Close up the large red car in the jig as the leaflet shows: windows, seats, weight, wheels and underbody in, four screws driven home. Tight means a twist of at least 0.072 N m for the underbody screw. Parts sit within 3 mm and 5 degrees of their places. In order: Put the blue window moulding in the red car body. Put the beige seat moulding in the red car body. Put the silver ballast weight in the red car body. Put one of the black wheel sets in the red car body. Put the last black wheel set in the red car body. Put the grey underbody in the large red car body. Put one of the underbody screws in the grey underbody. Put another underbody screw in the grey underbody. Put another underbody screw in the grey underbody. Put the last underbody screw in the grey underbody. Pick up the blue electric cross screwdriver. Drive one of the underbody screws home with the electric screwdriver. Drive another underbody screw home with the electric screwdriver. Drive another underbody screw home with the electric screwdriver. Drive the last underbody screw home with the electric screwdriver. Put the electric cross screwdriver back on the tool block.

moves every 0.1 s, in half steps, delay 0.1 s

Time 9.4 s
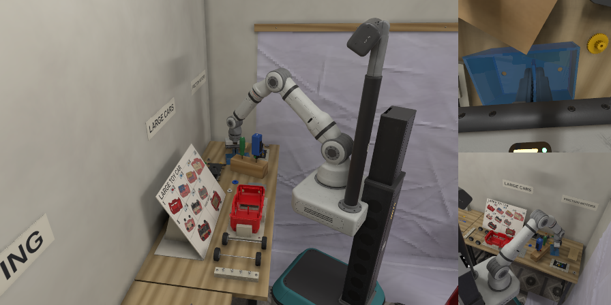C527 R503713653500600500400500491004e554590612

R499502503500500500497
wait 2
R499476503
R499444503
R498412501
R499398498
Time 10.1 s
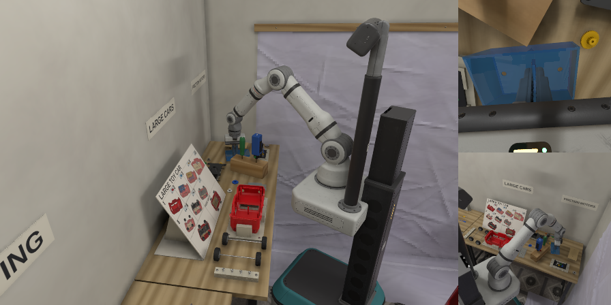C527 R503706653500600500400500491004e556587611

R494390494498498501500
R491390487498494501500
R484394479500486500500
R480398472499478498500
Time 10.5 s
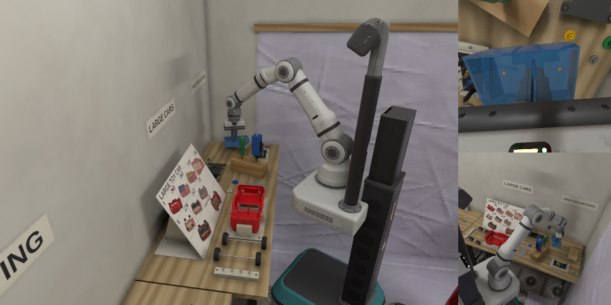C527 R501683650499600500401499488004e564577604

R476402461499474498500
R475406450500472500500
R475418434500472500500
R478432421497474499500
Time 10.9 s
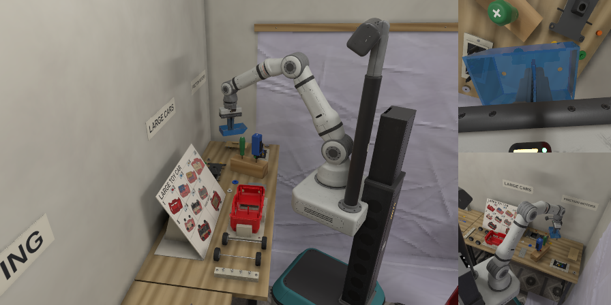C527 R496660639499600501406500467004e569568592

R478454409497474499500
R480472400498474501500
R485494392500474500500
R489508392500474500500
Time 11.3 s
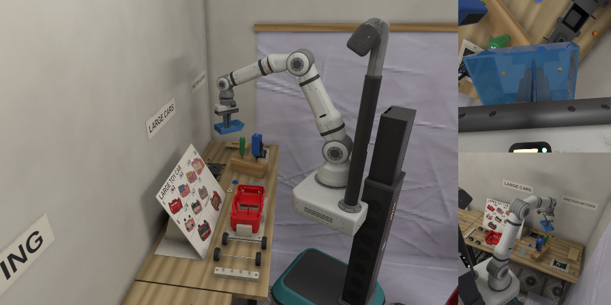C527 R492653621499600500412500452004e572565585

R494522392498472501500
R498526392498472501500
R505530392497474499500
R511532394499474498500
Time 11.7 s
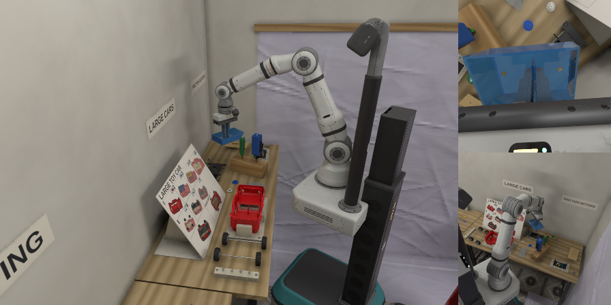C527 R491657598499600500423500436004e574562575

R513536395500474500500
R516536396498474501500
R522536397498474501500
R525538400497474499500
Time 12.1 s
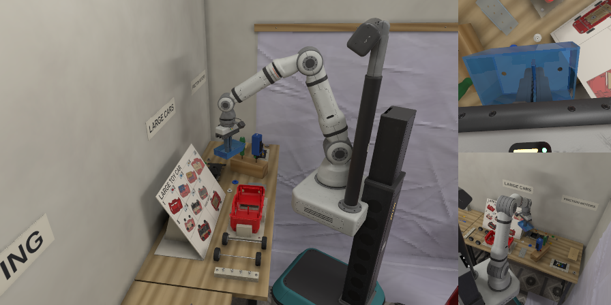C527 R494663575499600500436500423004e576560568

R525540400497474499500
R527540399498474501500
R530540400500472500500
R532540400500472500500
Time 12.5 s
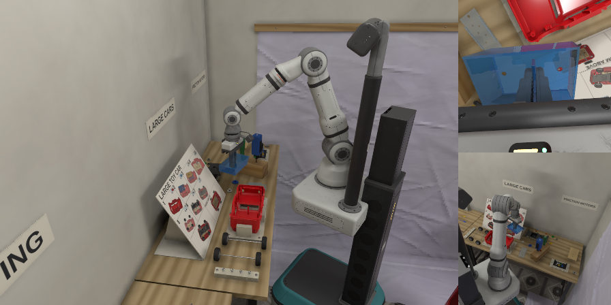C527 R500671554499600500452500412004e577560561

R532542403497474499500
R532542403497474499500
R532542403497474499500
R532542403500474500500
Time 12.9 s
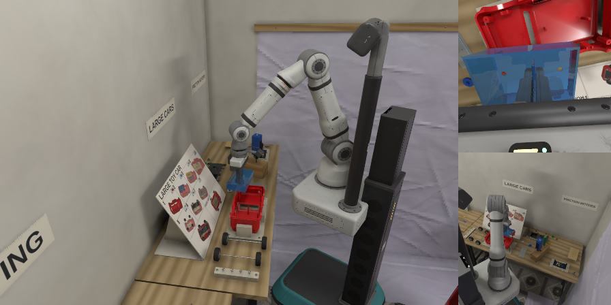C527 R507680533500600500470500405004e577560553

R528538417500480500500
R523534433498488501500
R513530457497494499500
R507526476
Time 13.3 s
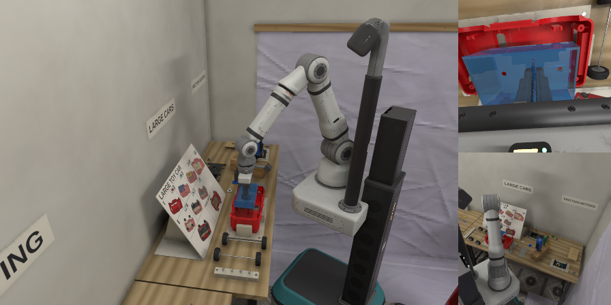C527 R512687516499600500482500402004e574562545

R502516492
hold
hold
R499502503
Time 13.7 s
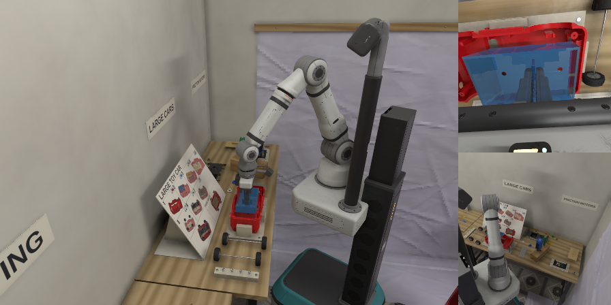C527 R513689514500600500483500402004e572564543

hold
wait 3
R500500504
hold
hold
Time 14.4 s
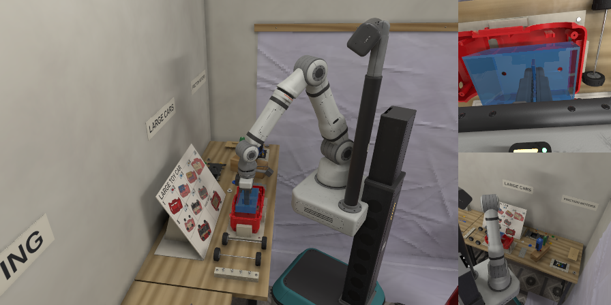C527 R513689514500600500483500402004e572564543

hold
R499520503
R499538503
R499550503
R499550503
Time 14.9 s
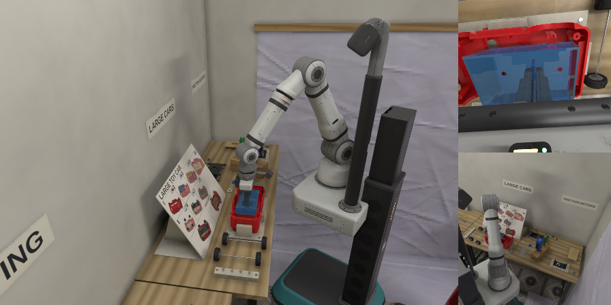C527 R513693514500600500483500402004e570565542

R501544502
R499534503
R499518503
hold
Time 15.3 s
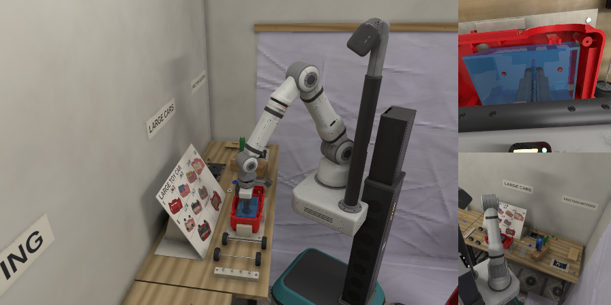C527 R512702514500600500482500402004e564569539

hold
R501524502
R501544502
R499546503
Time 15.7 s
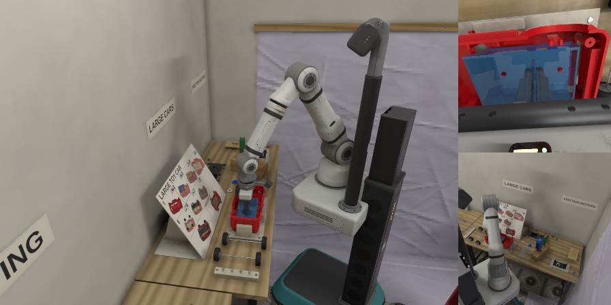C527 R512704514500600500482500402004e563570539

R499530503
R500516504
hold
hold
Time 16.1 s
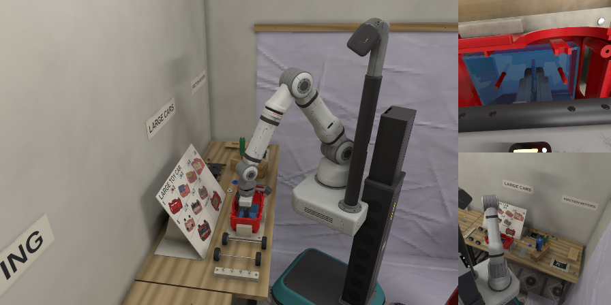C527 R512710514500600500483500402004e559573537

R501502502500500500514
hold
hold
R499502503
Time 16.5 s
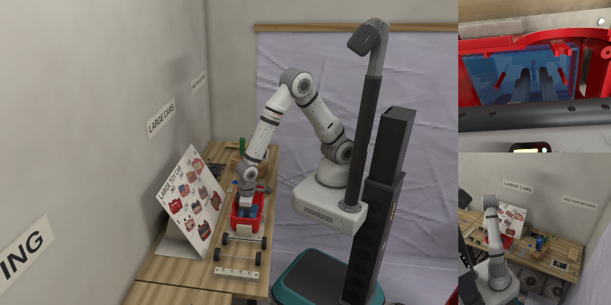C527 R512711514500600500482500402017e559573536

R499496503
R499470503
R500440504
R500418504
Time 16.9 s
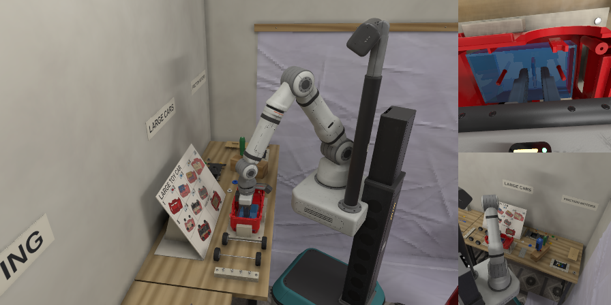C527 R512707514500600500483500402018e560572537

R499410507500500500506
R495412521500504500500
R494420540500508500500
R490438558500520500500
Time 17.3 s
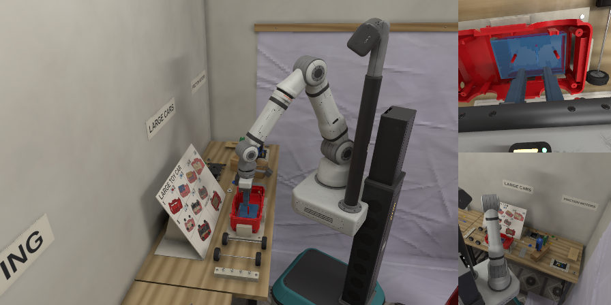C527 R512688516499600500481500402024e572564543

R487452568500532500500
R485462577500540500500
R486462578500540500500
R488464579500540500500
